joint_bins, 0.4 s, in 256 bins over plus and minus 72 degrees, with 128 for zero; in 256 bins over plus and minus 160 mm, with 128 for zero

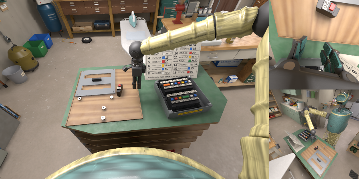R joints 114 27 57 108 -75 -65 -13, 687 -28 1009, -1 -1 -100, 100 -9 -1, 54. Torso joints 720. Base. Head -1 48. Camera 129 -2 1566, 67 -1 -74, -2 -100 0

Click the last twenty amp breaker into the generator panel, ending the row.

123 113 131 116 131 129 137 124 128 128 128 128 128 128
